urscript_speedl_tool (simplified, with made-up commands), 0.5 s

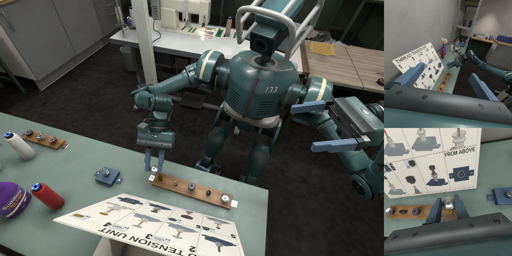R -112 557 329, -9 72 -69, -99 1 14, 29. L 259 309 292, -98 20 1, 2 7 100, 110. Base. Camera 1509, 2 74 67, 100 -2 0

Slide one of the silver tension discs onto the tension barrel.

right: speedl(in_tool([0.015, 0.226, -0.004, -0.29, 0.00, 0.31]), a=5)
right: rq_move(192)
left: speedl(in_tool([0.000, 0.000, 0.000, 0.00, 0.00, 0.00]), a=5)
left: rq_move(0)
set_base([0.000, 0.000, 0.000])
